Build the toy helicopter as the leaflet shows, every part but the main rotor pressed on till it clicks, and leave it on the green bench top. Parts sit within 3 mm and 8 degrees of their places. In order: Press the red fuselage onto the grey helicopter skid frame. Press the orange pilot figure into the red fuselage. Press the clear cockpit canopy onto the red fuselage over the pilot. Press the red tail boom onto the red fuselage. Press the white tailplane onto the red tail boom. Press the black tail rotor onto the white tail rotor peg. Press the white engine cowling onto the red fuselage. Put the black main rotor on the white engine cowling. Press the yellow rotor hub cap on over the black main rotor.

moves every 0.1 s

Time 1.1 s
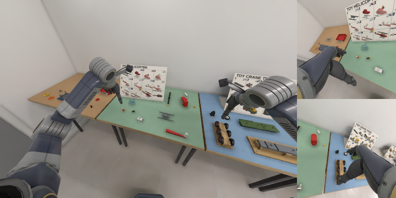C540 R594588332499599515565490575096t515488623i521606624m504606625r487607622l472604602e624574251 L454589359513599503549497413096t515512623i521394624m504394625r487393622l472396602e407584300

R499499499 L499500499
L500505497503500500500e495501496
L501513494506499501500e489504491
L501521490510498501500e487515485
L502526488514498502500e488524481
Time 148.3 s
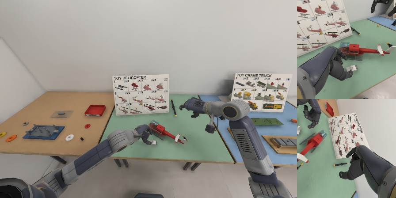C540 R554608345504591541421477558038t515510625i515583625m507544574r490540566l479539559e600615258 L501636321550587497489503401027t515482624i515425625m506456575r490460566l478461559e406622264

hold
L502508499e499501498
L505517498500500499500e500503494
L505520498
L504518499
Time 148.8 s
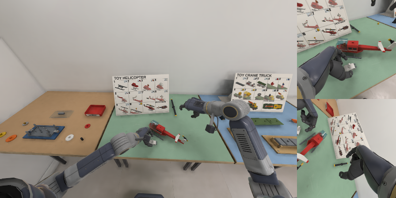C540 R554608345504591541421477557038t515510625i515583625m507544574r490540566l479539559e601615258 L503643321550586497489503401027t515482624i515425625m506456575r490460566l478461559e407623262

L503514499
L502510498
L501505499
hold
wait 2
L499500499t500495500i500504500
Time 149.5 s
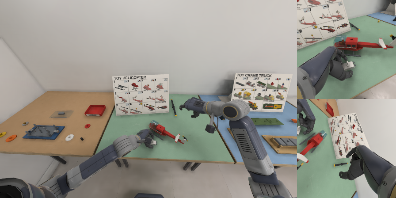C540 R554608345504591541421477557038t515510625i515583625m507544574r490540566l479539559e601615258 L504647321550586497489503401027t515482624i515425625m506456575r490460566l478461559e408625260

hold
L499500499i500504500
Lt500496500i500504500
Lt499496500
Lt499496500i499504500
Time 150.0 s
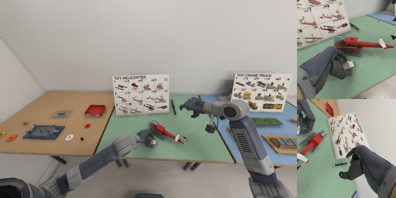C540 R554608345504591541421477557038t515510625i515583625m507544574r490540566l479539559e601615258 L504647321550586497489503401018t516476624i515430625m506456574r490460566l478461559e408625260

Lt499496500i499504500
Lt499496500i500504500
Lt499496500i500505500
Lt499495500i500505500
Lt499498500i500502500
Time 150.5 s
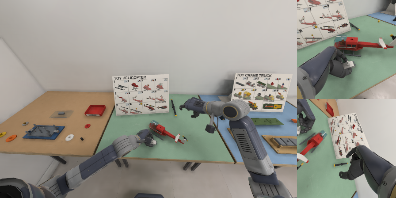C540 R554608345504591541421477557038t515510625i515583625m507544574r490540566l479539559e601615258 L504647321550586497489503401011t516472625i515435626m506456574r490460566l478461559e408624260

Lt500495499i501504499m500500499
Lt500490497i501510497m500500497r500500497l501499498
Lt501488496i502512496
Lt500493498i501507498m500500497r500500497l501499497
Lt500495499i501505499m500500497r500500497
Lm500500497r500500497l500500498
Lm500500497r500500497l500500498
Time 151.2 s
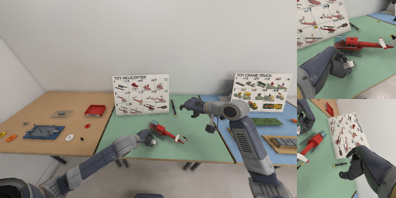C540 R554608345504591541421477557038t515510625i515583625m507544574r490540566l479539559e601615258 L504647321550586497489503401010t516471624i515436625m506456569r490460561l479460556e408625260

Lm500500497r500499498l500500498
hold
Lm500500498r500499499l500499498
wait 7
L500499500
L500497500
L500496499
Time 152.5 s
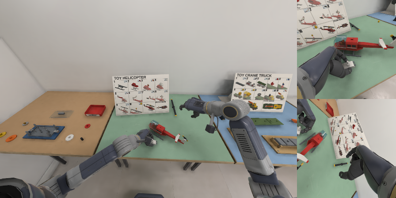C540 R554608345504591541421477557038t515510625i515583625m507544574r490540566l479539559e601615258 L504647321550586497489503401010t516471624i515436625m506456566r490459559l478459553e408624260

hold
hold
hold
L500498499
L500496499
L499490499
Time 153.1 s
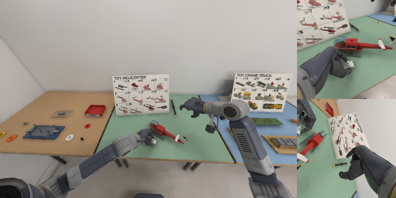C540 R554608345504591541421477557038t515510625i515583625m507544574r490540566l479539559e601615258 L504645321550586497489503401010t516471624i515436625m506456566r490459559l478459553e408625260

L500483500500501500500
L504474506500506500500
L509467512500511500500e497479541
L514465518500515500500e498470550
L518467521501517500500e501466549
